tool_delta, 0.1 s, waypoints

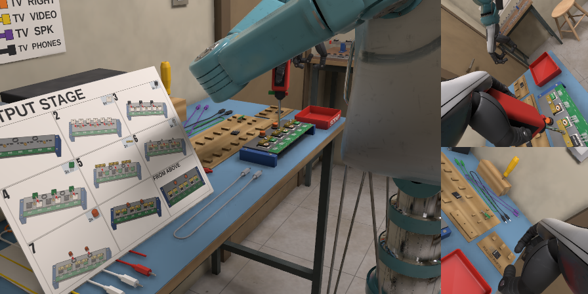R 276 296 1381, 0 100 0, -94 0 35, 14, tips 17 26 107, 18 68 107, 6 44 74. L 158 254 1136, -13 99 11, -29 7 -95, 35, tips 14 -16 124, 19 -66 126, 5 -67 126. Base. Camera 453, 0 37 93, 100 1 0

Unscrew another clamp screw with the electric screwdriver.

R500500500500502500499t499500500i500500501m500500499 L501501505499501499486t503460487i501530487m500517493 B500500500
